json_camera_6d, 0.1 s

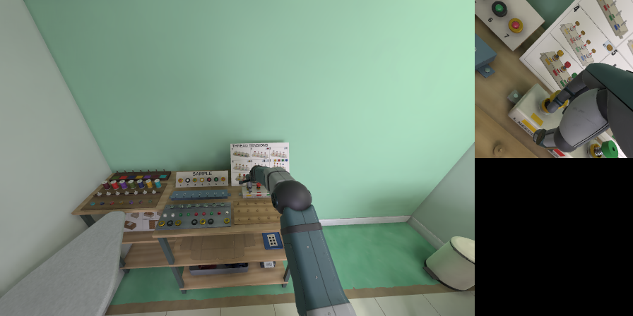R 72 190 980, -1 85 53, -12 -52 84, 18, tips 15 21 124, 16 64 124, 7 43 74. Camera 764, 0 -85 -52
{"arm": {"position": [0.072, 0.190, 0.980], "rotation": [-0.992, 0.060, -0.108, -0.124, -0.522, 0.844], "gripper": 0.018, "thumb": [0.015, 0.021, 0.124], "index": [0.016, 0.064, 0.124], "middle": [0.007, 0.043, 0.074]}}

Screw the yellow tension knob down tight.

{"arm": {"position": [0.057, 0.187, 0.990], "rotation": [-0.989, 0.074, -0.125, -0.146, -0.517, 0.844], "gripper": 0.022, "thumb": [0.015, 0.021, 0.124], "index": [0.016, 0.072, 0.125], "middle": [0.007, 0.043, 0.073]}}
